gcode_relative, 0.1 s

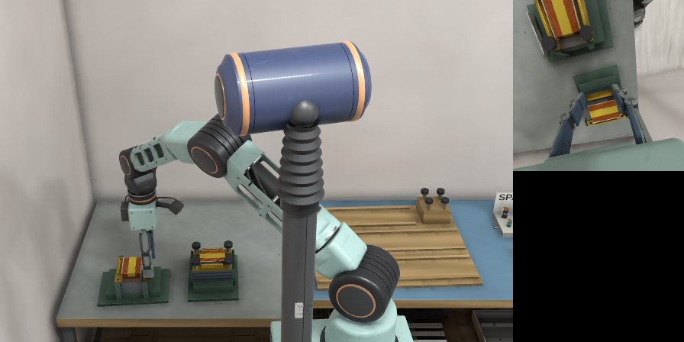R 425 437 84, 0 0 -100, -100 -2 0, 60. Base. Camera -963 244 1170, 85 -4 -52, -6 -100 -1

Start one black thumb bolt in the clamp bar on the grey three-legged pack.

G91 G1 X-0.1 Y-6.3 Z0.0
